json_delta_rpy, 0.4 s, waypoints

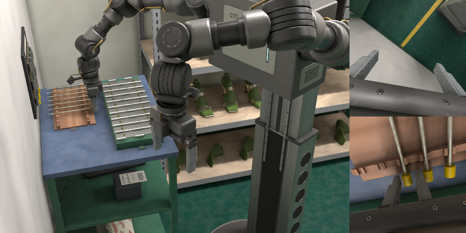R 302 -699 30, 0 0 -100, -44 -90 0, 27. L 601 185 414, 0 0 -100, 0 100 0, 110. Base. Camera 1184 882 1105, -54 -64 -54, -75 66 -2

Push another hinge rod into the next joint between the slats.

{"right": {"position": {"x": 0.2, "y": 0.0, "z": -0.8}, "rotation": {"roll": 0.0, "pitch": -0.1, "yaw": 0.0}, "grip": 0.07}, "left": {"position": {"x": -0.5, "y": 0.4, "z": 0.0}}}
